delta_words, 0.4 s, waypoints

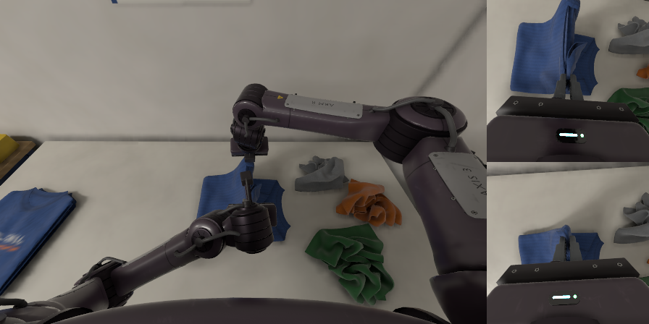R 21 489 438, 4 90 43, 100 -5 1, 7. L 22 490 238, 4 82 57, 100 -5 0, 8. Base. Head 0 50. Camera 1480, 0 77 64, 100 0 0

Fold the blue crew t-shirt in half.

R left 2 tipaway 0 close 1 L left 2 tipaway 0 close 1 B500499500
